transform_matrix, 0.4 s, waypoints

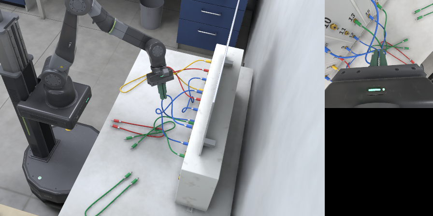R 591 4 1020, 30 -31 -90, -73 -68 0, 3. Base. Camera 805 -1040 2190, -13 64 -76, 96 27 6
matrix: 0.613 -0.731 0.298 0.591 -0.660 -0.682 -0.314 0.004 0.433 -0.004 -0.901 1.020; gripper: 0.003
base: 0.000 0.000 0.000

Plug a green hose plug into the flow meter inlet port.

matrix: 0.217 -0.971 0.100 0.516 -0.886 -0.239 -0.398 -0.071 0.410 -0.002 -0.912 0.980; gripper: 0.007
